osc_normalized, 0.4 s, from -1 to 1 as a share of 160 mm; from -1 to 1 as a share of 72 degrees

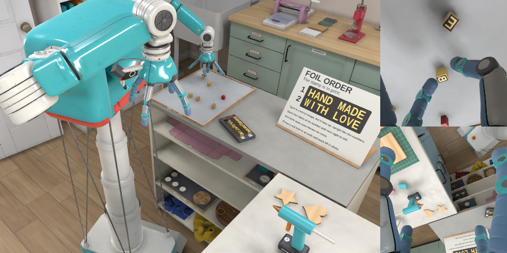R 380 -300 524, 0 0 -100, 0 100 0, 126, tips 0 -73 123, 72 0 123, 0 72 123, -72 0 123. L 173 677 70, 1 1 -100, -4 100 0, 26, tips 0 20 123, 96 0 108, 0 -20 123, -94 0 111. Base. Camera 699 -923 990, -29 74 -61, 93 36 1

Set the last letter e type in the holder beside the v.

[0.000, 0.000, 0.000, 0.000, 0.000, 0.000, -1.00, 0.000, 0.000, 0.000, 0.000, 0.000, 0.000, 0.000, 0.000, 0.000, 0.000, 0.000, 0.000, -0.176, 0.230, -0.076, -0.002, 0.004, 0.091, 0.59, 0.000, 0.000, 0.000, 0.000, 0.000, 0.000, 0.000, 0.000, 0.000, 0.000, 0.000, 0.000, 0.000, 0.000, 0.000]
